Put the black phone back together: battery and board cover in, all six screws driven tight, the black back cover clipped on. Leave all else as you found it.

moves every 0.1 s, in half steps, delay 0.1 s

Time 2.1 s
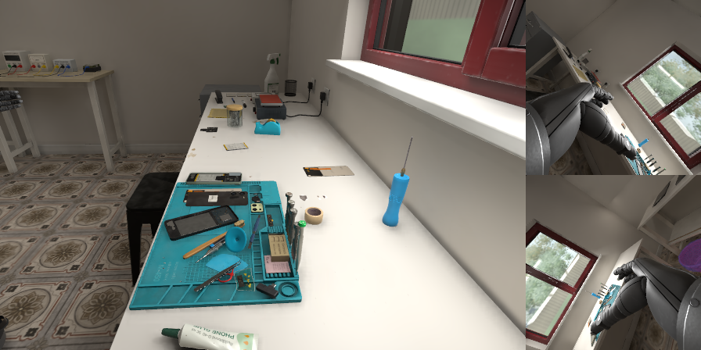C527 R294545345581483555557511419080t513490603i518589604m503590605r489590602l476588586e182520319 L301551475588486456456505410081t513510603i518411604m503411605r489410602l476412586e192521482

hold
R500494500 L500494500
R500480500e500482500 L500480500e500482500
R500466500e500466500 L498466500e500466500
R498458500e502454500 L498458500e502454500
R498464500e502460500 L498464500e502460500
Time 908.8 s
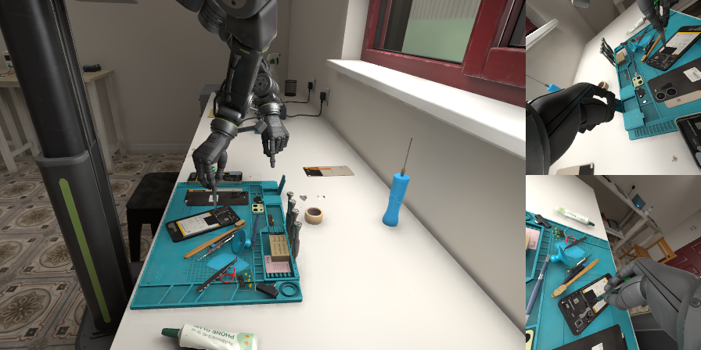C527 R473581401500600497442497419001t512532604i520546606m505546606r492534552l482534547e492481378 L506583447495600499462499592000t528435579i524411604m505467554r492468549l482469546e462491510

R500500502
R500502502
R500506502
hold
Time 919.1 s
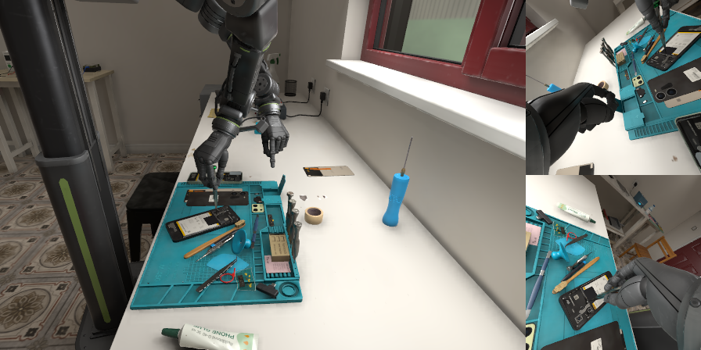C527 R473581402498600502442500419002t512532605i520547606m505546606r492534552l482534547e492481376 L506583447495600499462499592000t528435579i524411604m505467554r492468549l482469546e462491510

hold
hold
hold
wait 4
R498500502
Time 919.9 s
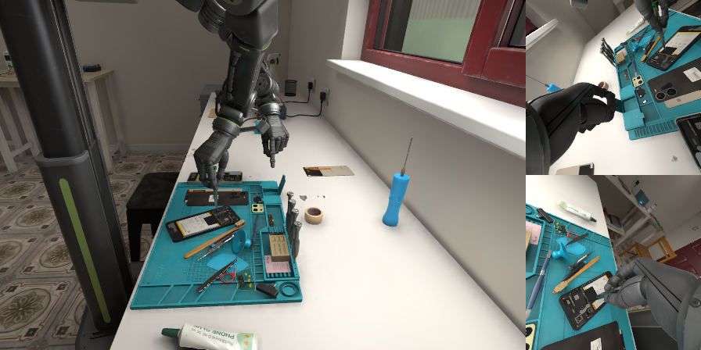C527 R473581401498600503442501419002t512532605i520547606m505546606r492534552l482534547e492480375 L506583447495600499462499592000t528435579i524411604m505467554r492468549l482469546e462491510

R496500501
R496504501e503500509
R496506499
R498504500
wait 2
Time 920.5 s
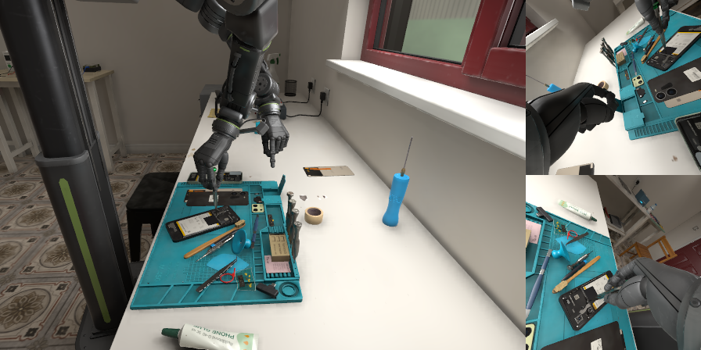C527 R473582401498600503442501419002t512532605i520547606m505546606r492534552l482534547e492480376 L506583447495600499462499592000t528435579i524411604m505467554r492468549l482469546e462491510

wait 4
R498500502
R498502502
hold
R498504500500502500500
R498502500500508500500
R498502500500516500500
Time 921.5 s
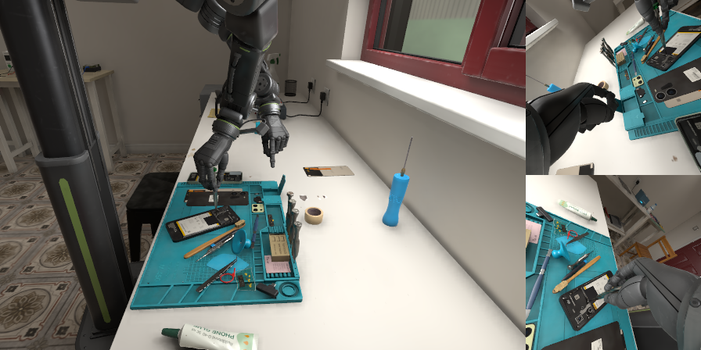C527 R473582401498600503441501419001t512532605i520547605m505546605r492534552l482534547e492481376 L505583447495600499462499592000t528435579i524411604m505467554r492468549l482469546e462491510

R498502500500528500500
R498502500500542500500
R498502500500558500500
R498502500500570500500
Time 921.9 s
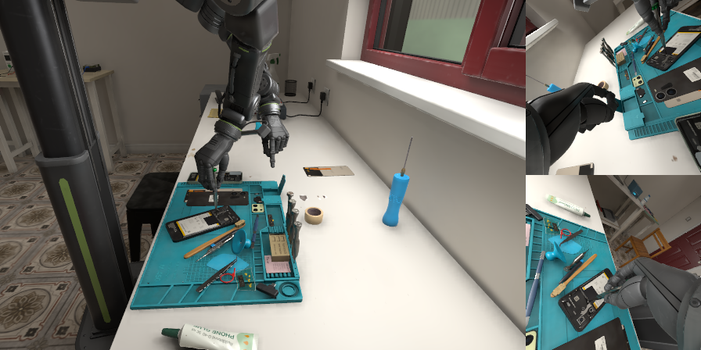C527 R473582401498600503429501430001t512532605i520547605m505546605r492534552l482534547e491481373 L505583447495600499462499592000t528435579i524411604m505467554r492468549l482469546e462491510

R498502500500580500500
R498502498500584500500
R498500498500586500500
R498500500500586500500
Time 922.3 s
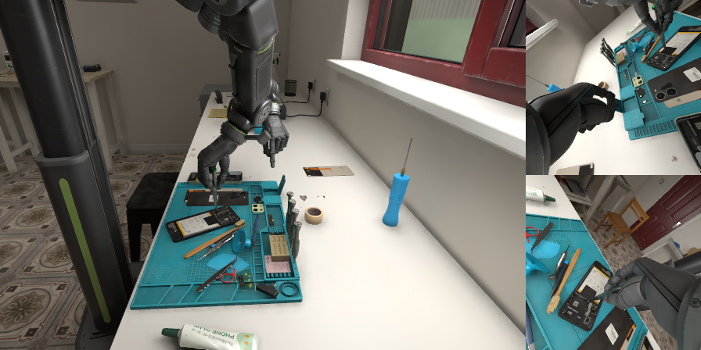C527 R473582401499600503406500465001t511532605i520547605m505545605r492534552l482534547e487481365 L505583447495600499462499592000t528435579i524411604m505467554r492468549l482469546e462491510

R498500500500586500500
R498500500500584500500
R498500500500582500500e471492455
R498500500500580498500
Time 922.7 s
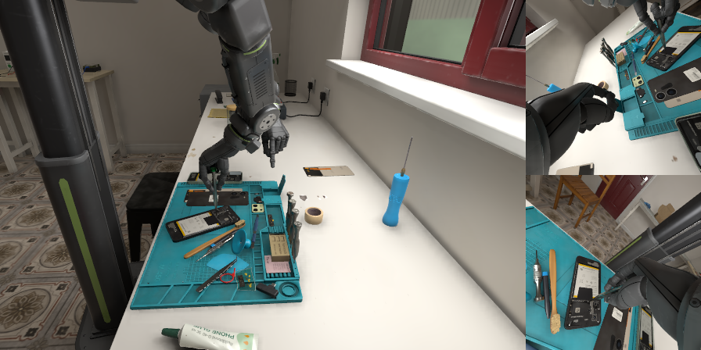C527 R473582401501600503401500511001t511532605i520547605m505545605r492534552l482534547e481480357 L505583447495600499462499592000t528435579i524411604m505467554r492468549l482469546e462491510

R498502500500580498500
R498500498500580500500
R498500498500578500500
R496500497500576500500
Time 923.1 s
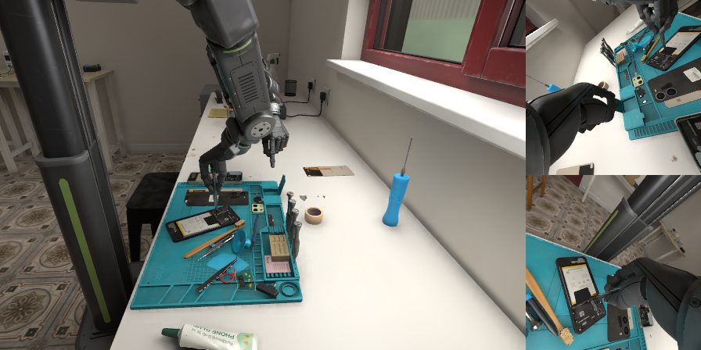C527 R473582401502600502415501553001t511532605i520547605m505545605r492534552l482534547e476478350 L505583447495600499462499592000t528435579i524411604m505467554r492468549l482469546e462491510

R496500499500574500500
R496500499500574500500
R496500501500572498500t500505498m501500500
R496500501500570498500
